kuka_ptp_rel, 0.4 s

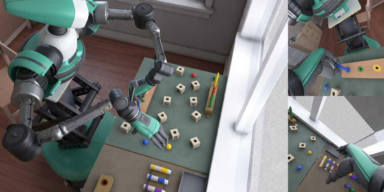R joints 109 68 -80 111 72 -77 44, 562 -267 235, 0 -1 -100, 100 0 0, 96, tips 15 -12 123, 21 106 124, 4 106 125, -13 107 122, -28 104 102. L joints 105 18 -95 81 130 -89 -96, 435 -22 123, 0 -1 -100, 92 39 -1, 2, tips 15 -35 124, 24 -54 126, 7 -49 125, -10 -43 55, -22 -42 51. Torso joints 165. Base. Camera 708 -804 1157, -19 60 -78, 95 31 1

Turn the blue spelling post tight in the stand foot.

R: PTP_REL {A1 -0.04, A2 -0.17, A3 -0.06, A4 -0.10, A5 -0.08, A6 -0.01, A7 0.06}
L: PTP_REL {A1 0.79, A2 -11.27, A3 -1.31, A4 -8.02, A5 -6.66, A6 -18.24, A7 -30.80}
L: GRIP(0.0)
L: SET_thumb({thumb_x 1.2, thumb_y -2.2, thumb_z -0.3})
L: SET_index({index_x -0.7, index_y 3.0, index_z -0.7})
L: SET_middle({middle_x -0.3, middle_y -0.1, middle_z 1.1})
